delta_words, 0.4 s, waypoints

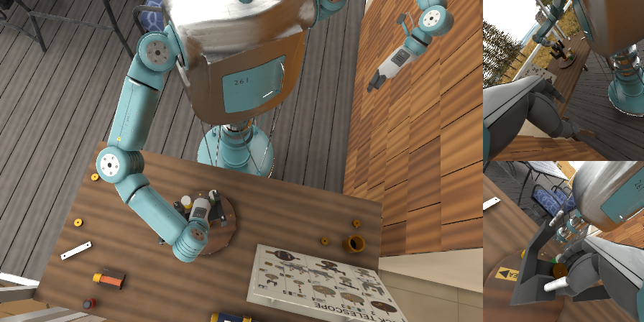R -105 978 169, 0 100 0, 19 0 98, 39, tips 15 20 125, 24 74 125, 7 74 125. L 456 815 569, 1 100 0, 72 0 70, 33, tips 15 -14 124, 15 -80 125, 6 -44 74. Base. Camera 1122, 2 94 34, 100 -2 0

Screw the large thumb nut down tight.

R left 1 ccw 14 close 8t500505500i500497500m500497500 L right 0 open 1t500500500i500500500m500500500
